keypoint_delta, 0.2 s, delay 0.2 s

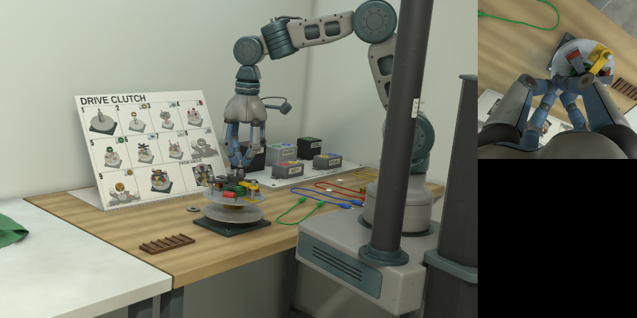R 32 344 1464, 0 100 0, -86 0 -51, 11, tips 0 -11 156, 14 0 158, 0 19 158, -15 0 158. Base. Camera 1315, 2 23 97, 100 -7 0

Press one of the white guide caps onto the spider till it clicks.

R502510500490501495508501506t500517489i470500480m500468480r531500479 B500500500
